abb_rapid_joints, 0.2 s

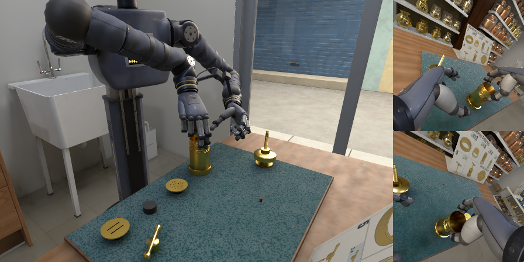R joints 100 11 -114 111 59 -86 126, 487 -12 911, 2 0 -100, 94 -35 2, 50, tips 14 14 124, 24 79 125, 6 80 125, -10 40 64, -21 39 57. L joints 3 51 -31 124 28 -23 91, 466 108 901, 19 -89 -41, -98 -20 0, 82, tips 15 2 124, 24 -95 125, 6 -95 125, -10 -40 66, -21 -39 59. Torso joints 679. Camera 1012 -408 1214, -74 55 -39, 60 80 -1
T_ROB_R: MoveAbsJ [100.3,11.5,-114.2,110.6,58.6,-85.9,125.5], vmax, fine, tool0;
T_ROB_R: g_MoveTo 50.1;
T_ROB_R: Set_thumb [13.6,14.4,124.0];
T_ROB_R: Set_index [24.2,79.4,124.8];
T_ROB_R: Set_middle [6.1,79.8,124.6];
T_ROB_R: Set_ring [-9.7,40.0,63.5];
T_ROB_R: Set_little [-20.9,38.8,57.3];
T_ROB_L: MoveAbsJ [2.8,51.5,-31.3,124.1,28.3,-22.5,91.3], vmax, fine, tool0;
T_ROB_L: g_MoveTo 82.2;
T_ROB_L: Set_thumb [15.1,1.9,124.3];
T_ROB_L: Set_index [24.0,-95.5,125.3];
T_ROB_L: Set_middle [6.1,-95.1,125.3];
T_ROB_L: Set_ring [-10.1,-40.5,66.0];
T_ROB_L: Set_little [-21.2,-38.6,59.0];
Set_torso [678.7];

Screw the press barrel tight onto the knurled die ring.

T_ROB_R: MoveAbsJ [96.6,7.8,-112.8,104.4,63.0,-92.8,134.6], vmax, fine, tool0;
T_ROB_R: g_MoveTo 34.1;
T_ROB_R: Set_thumb [17.7,44.4,118.0];
T_ROB_R: Set_index [22.2,62.4,122.8];
T_ROB_R: Set_middle [6.1,63.8,121.6];
T_ROB_R: Set_ring [-9.7,40.0,60.5];
T_ROB_R: Set_little [-19.9,38.8,54.3];
T_ROB_L: MoveAbsJ [3.2,51.4,-31.6,123.7,28.6,-22.5,91.2], vmax, fine, tool0;
T_ROB_L: g_MoveTo 82.3;
T_ROB_L: Set_thumb [15.1,2.6,124.3];
T_ROB_L: Set_index [24.0,-95.6,125.3];
T_ROB_L: Set_middle [6.1,-95.3,125.3];
T_ROB_L: Set_ring [-10.2,-40.6,65.1];
T_ROB_L: Set_little [-20.8,-38.6,59.1];
